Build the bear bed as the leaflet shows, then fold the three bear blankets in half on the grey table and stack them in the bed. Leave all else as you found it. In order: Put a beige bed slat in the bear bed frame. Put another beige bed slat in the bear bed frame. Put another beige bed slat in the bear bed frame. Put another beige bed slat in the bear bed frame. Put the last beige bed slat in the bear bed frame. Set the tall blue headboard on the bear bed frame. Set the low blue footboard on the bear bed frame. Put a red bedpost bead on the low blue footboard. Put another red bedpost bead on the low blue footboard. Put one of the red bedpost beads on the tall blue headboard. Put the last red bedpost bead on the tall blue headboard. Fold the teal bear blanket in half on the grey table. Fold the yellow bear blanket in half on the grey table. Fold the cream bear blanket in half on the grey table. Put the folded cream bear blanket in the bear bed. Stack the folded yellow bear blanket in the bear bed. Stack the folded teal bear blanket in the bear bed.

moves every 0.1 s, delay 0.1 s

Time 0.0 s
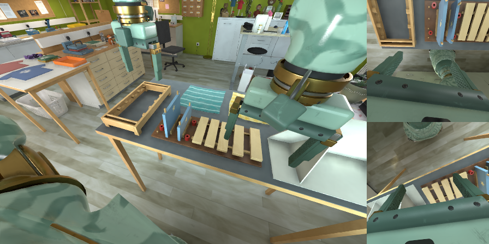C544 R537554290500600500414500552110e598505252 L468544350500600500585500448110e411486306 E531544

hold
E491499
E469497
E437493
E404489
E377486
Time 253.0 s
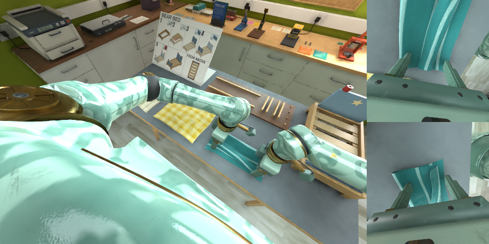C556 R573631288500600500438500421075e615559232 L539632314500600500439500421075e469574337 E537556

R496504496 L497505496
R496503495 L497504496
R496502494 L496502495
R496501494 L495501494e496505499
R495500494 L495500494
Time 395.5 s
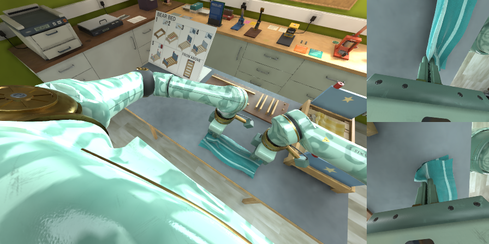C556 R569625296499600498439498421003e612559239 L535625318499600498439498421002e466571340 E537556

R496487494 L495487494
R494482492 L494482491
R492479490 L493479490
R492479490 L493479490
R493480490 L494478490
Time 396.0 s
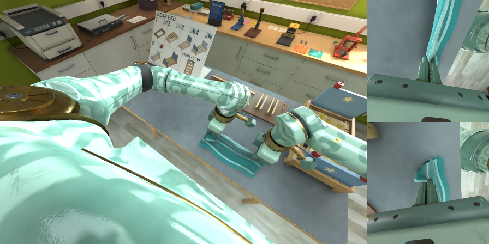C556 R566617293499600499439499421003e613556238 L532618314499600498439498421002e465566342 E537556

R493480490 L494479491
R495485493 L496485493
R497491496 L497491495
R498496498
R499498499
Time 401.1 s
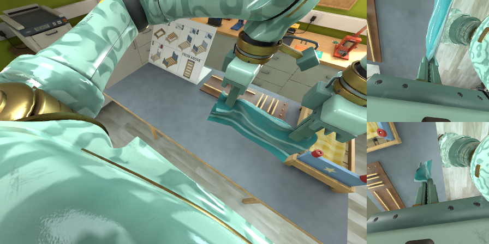C556 R563565288500600500440500420003e615524239 L531565311499600500440500420002e470524347 E537556

B499481501
B499475501
B498469501
B498463501
B498458501
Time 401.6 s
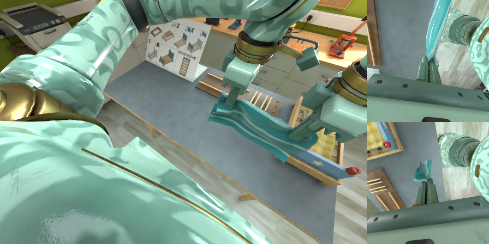C556 R563565288500600499440500420003e617524238 L531566311500600500440500420002e472524345 E537556

B498454501
B497451501
B497448501
B497445501
B497444501
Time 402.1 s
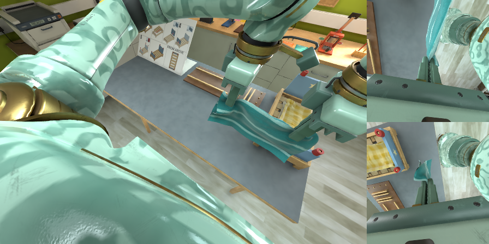C556 R563565288500600499440500420003e615524239 L531565311499600500440500420002e470524347 E537556

B497443501
B497443502
B497444502
B497446501
B498448501
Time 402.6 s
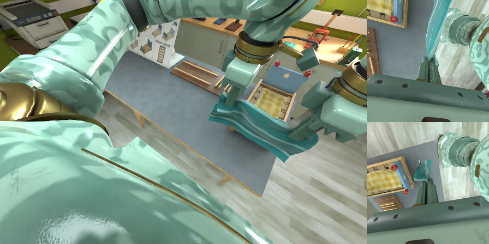C556 R563565288500600500440500420003e615525239 L531565311499600500440500420002e470524347 E537556

B498451501
B498455501
B497459501
L499499500500500499500 B498464501
B498469501
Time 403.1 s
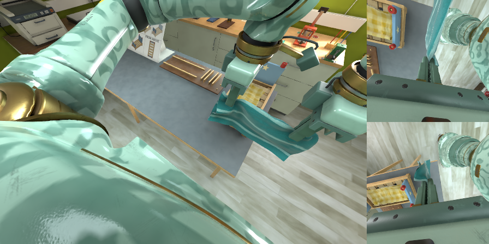C556 R563565288500600500440500420003e615525239 L531565311499600500440500420002e469524347 E537556

L499500501 B499475500
B499481500
B499488500
hold
B500498503
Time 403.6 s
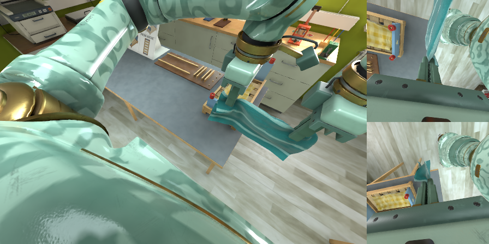C556 R563565288500600500440500420003e615525240 L531565311500600501440500420002e469524347 E537556

B501496508
B501492515
B500488522
B500484529
B501481535
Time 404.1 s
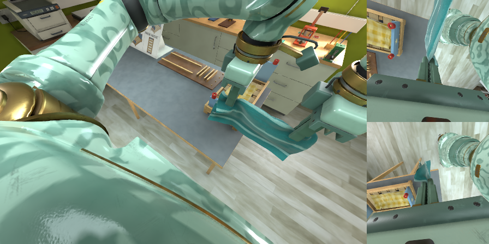C556 R563565288500600499440500420003e615524239 L531565311500600500440500420002e469524347 E537556

B501478542
B502474548
B502471553
B502469558
B502466563
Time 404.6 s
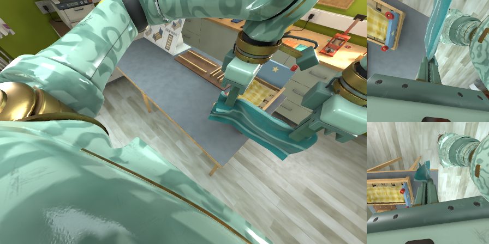C556 R563565288500600499440500420003e615524239 L531565311500600500440500420002e469524347 E537556

B503464567
B503461572
B504459576
B504458578
B504457580
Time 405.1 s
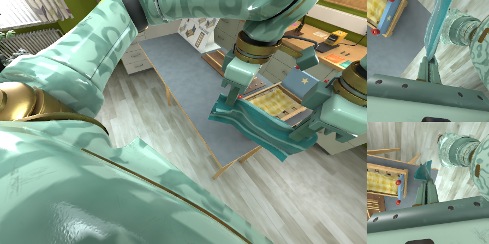C556 R563565288500600500440500420003e615524239 L531565311500600500440500420002e469524347 E537556

B504456582
B504455584
B504455585
B504454585
B504454584
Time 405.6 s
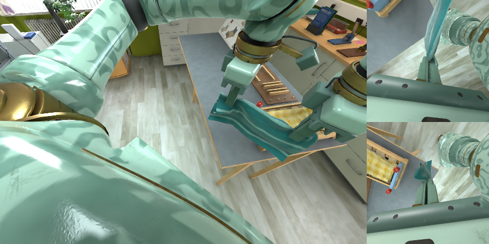C556 R563565288500600500440500420003e615524239 L531565311500600500440500420002e469524347 E537556

B504455583
B505456582
B504458580
B504459578
B503460575
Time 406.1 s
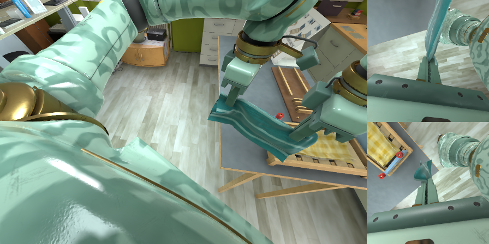C556 R563565288500600500440500420003e615524239 L531565311500600500440500420003e469524347 E537556

B503462570
B503464566
B503467562
B502469557
B501472551
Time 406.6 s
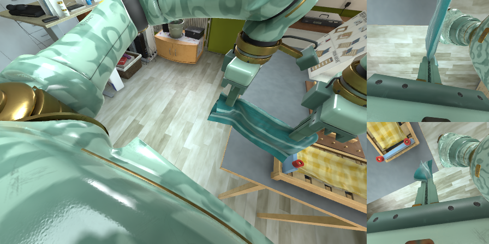C556 R563565288500600500440500420003e615524240 L531565311500600500440500420003e469524347 E537556

B501475546
B501479540
B501482533
B501486527
B501489520
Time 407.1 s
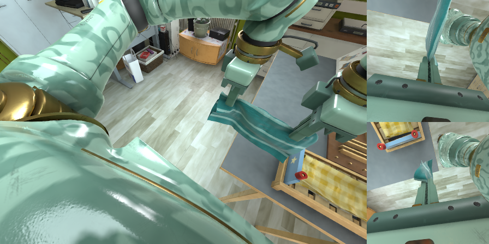C556 R563565288500600500440500420003e615524239 L531565311500600500440500420003e469524347 E537556

B500493513
B500496506
B500496502
B501491500
B502482499
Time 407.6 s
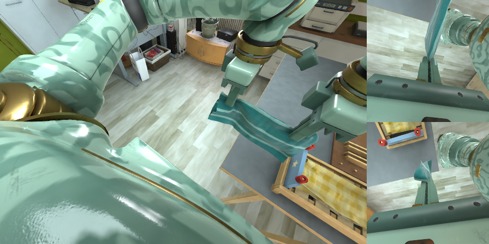C556 R563565288500600500440500420003e615524239 L531565311500600500440500420003e470524347 E537556

B503472498
B504464498
B505457499
B505451499
B506446498
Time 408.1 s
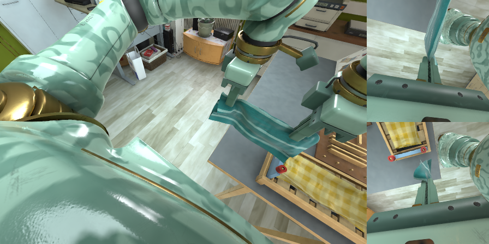C556 R563565288500600500440500420003e615524239 L531565311500600500440500420003e470524347 E537556

B506442498
B506440498
B506439498
B507440497
B507442498
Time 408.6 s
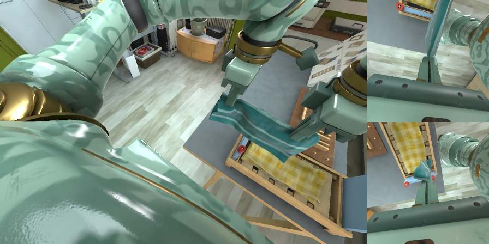C556 R563565288500600500440500420003e618525238 L531565311500600500440500420003e472524346 E537556

B506446498
B505449498
B504455498
B504463499
B503471499
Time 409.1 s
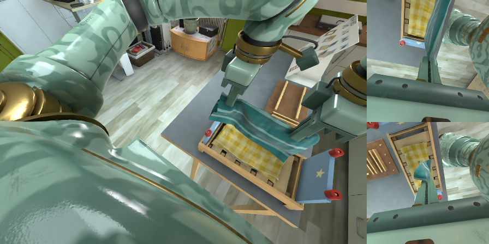C556 R563565288500600500440500420003e615525240 L531565311500600500440500420003e469524347 E537556

B502479499
B501488499
hold
hold
R498499501
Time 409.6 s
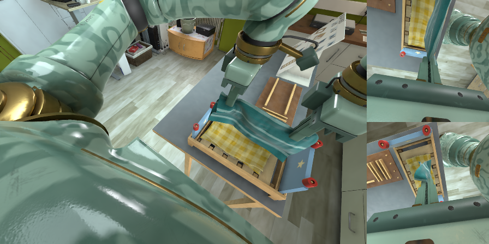C556 R563565288500600500440500420003e615525240 L531565311500600501440500420003e469524347 E537556

hold
hold
hold
hold
hold
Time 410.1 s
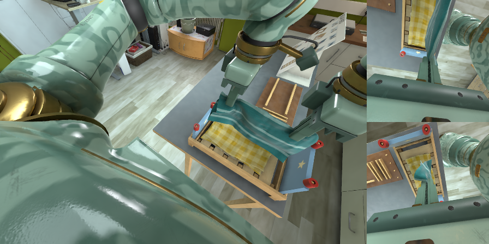C556 R563565288500600500440500420003e615524239 L531565311500600500440500420003e469524347 E537556

hold
hold
hold
hold
R499502499 L499502499
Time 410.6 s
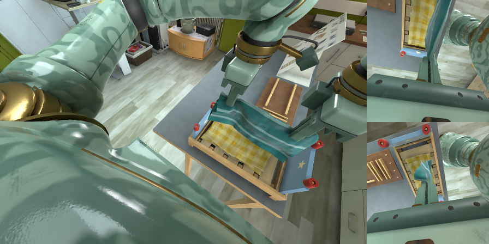C556 R563565288500600500440500420003e615524239 L531565311500600500440500420003e469524347 E537556

R499504498 L499504498
R499508497 L498508497
R498513496 L498513496
R497517495 L497516495
R497518494 L497518494
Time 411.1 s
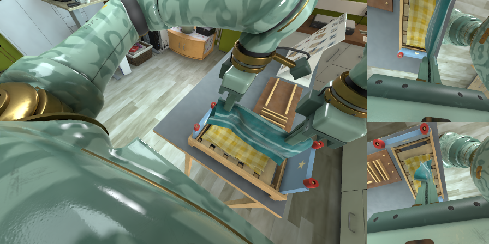C556 R563570287500600500440500420003e615527239 L531570310500600500440500420003e469527347 E537556

R497518494 L497519494
R497519494 L497519494
R497519494 L496519495500499500500
R497519495 L496519495
R497519495500499500500 L497519495e500518500
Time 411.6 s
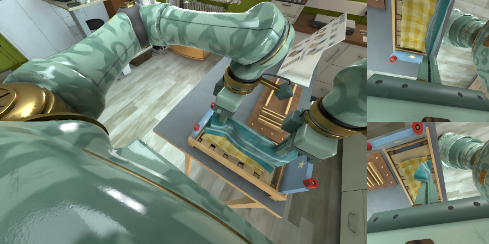C556 R561580284500600500440500420003e616534238 L529581307500600500440500420003e469534348 E537556

R498519496 L498519496e501519499
R499520498 L499520498
R500520500 L500520500
R502519502 L501519503
R504518504 L503518505
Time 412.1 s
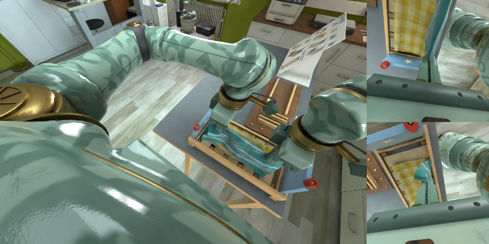C556 R561591283500600499441500419003e617541238 L529591306500600500440500420003e469543348 E537556

R505517508 L505517508
R507515511 L507515511
R508514512 L508514512
R509513512501500500500 L509513512
R509513511 L508513512
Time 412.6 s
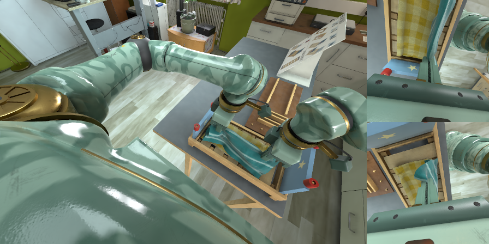C556 R565601289500600500441500419003e616546237 L533601312500600500441500420003e469552346 E537556

R509513511 L508513512e501514496
R508512512 L508513512e502514496
R508512513 L508513512e502512496
R509513513 L509512513e503510496
R509512512 L509512513
